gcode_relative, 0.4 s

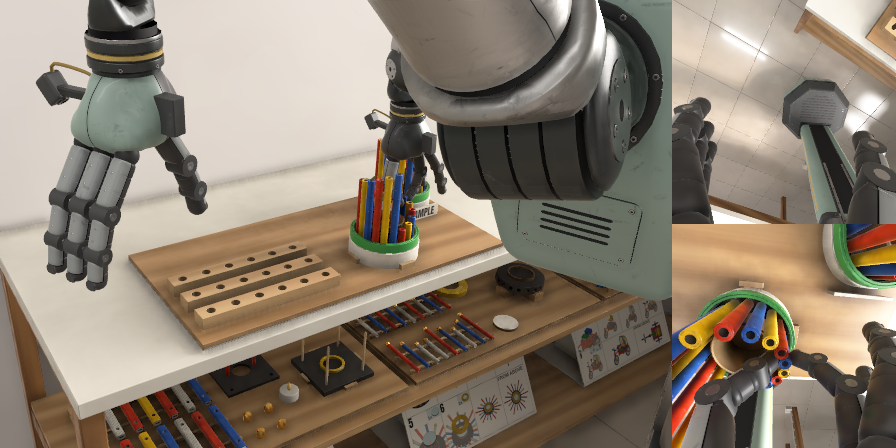R 413 -346 105, -2 -7 -100, -25 -96 7, 6, tips 0 -12 144, 23 78 145, 0 12 146, -23 78 145. L 389 290 324, 0 0 -100, 0 -100 0, 126, tips 0 76 145, 23 -74 147, 0 -74 147, -23 -74 147. Base. Camera -40 701 633, 43 -78 -46, -86 -51 5

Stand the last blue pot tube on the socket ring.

T1 G91 G1 X0.0 Y0.0 Z0.0 A0.0 B0.0 C0.0 S17.5
T1 M100 (thumb) 0.0 -16.2 3.9
T1 M100 (index) 0.0 1.5 -0.7
T1 M100 (middle) 0.0 20.4 5.7
T1 M100 (ring) 0.0 1.6 -0.9
